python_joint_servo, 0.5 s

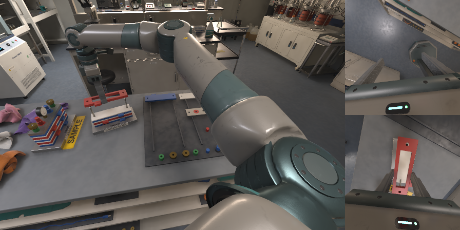R joints 101 26 -102 65 102 -88 -34, 753 -216 164, 0 0 -100, -95 31 0, 55. L joints 136 68 -95 121 -54 112 -121, 385 379 380, -1 -1 -100, 0 -100 1, 128. Torso joints 706. Base. Head -43 42. Camera 116 -56 577, 54 -51 -68, -69 -73 0
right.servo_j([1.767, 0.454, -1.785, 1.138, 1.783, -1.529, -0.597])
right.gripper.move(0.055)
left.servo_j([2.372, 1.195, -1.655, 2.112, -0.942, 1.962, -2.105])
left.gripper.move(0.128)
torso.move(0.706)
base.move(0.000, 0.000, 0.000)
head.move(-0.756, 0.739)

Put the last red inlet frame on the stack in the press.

right.servo_j([1.708, 0.460, -1.812, 1.157, 1.755, -1.457, -0.586])
right.gripper.move(0.043)
head.move(-0.754, 0.739)
